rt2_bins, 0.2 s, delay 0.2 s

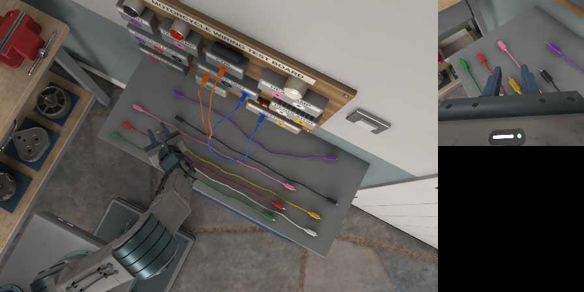R 536 19 74, 44 65 -62, 82 -57 0, 32. Base. Camera 398 -256 1335, 14 7 -99, 45 -89 0

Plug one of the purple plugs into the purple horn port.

0 163 128 125 129 128 133 180 128 128 128
